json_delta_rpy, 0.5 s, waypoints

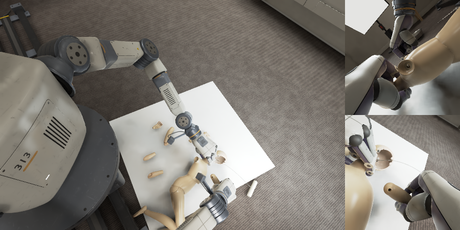R 601 102 41, -15 16 -98, 73 68 0, 0, tips 18 41 122, 17 51 123, 7 46 62, -10 43 55, -22 42 51. L 550 191 52, 42 -26 -87, -69 54 -49, 0, tips 19 -36 122, 18 -54 123, 6 -45 62, -10 -43 56, -22 -41 51. Base. Camera 428 -81 908, -9 47 -88, 97 24 3

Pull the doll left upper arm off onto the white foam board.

{"right": {"position": {"x": -3.7, "y": -4.0, "z": 20.6}, "rotation": {"roll": -1.7, "pitch": -1.8, "yaw": 0.1}, "thumb": {"thumb_x": 3.8, "thumb_y": 23.4, "thumb_z": -11.3}, "index": {"index_x": 4.5, "index_y": -20.2, "index_z": -10.1}, "middle": {"middle_x": 0.0, "middle_y": -0.2, "middle_z": 0.4}, "ring": {"ring_x": -0.1, "ring_y": 0.1, "ring_z": -0.1}, "little": {"little_x": 0.4, "little_y": 0.0, "little_z": 0.0}}, "left": {"position": {"x": 3.5, "y": 2.1, "z": -19.2}, "rotation": {"roll": 0.3, "pitch": 0.3, "yaw": 0.1}, "grip": 0.01, "thumb": {"thumb_x": 2.1, "thumb_y": -24.0, "thumb_z": -10.7}, "index": {"index_x": 1.0, "index_y": 16.2, "index_z": -7.2}, "middle": {"middle_x": 0.2, "middle_y": 0.1, "middle_z": 0.1}, "ring": {"ring_x": -0.1, "ring_y": -0.3, "ring_z": -0.2}, "little": {"little_x": 0.9, "little_y": 1.3, "little_z": 1.3}}, "base": {"forward": -0.3, "left": 0.2, "turn_left": 0.0}}
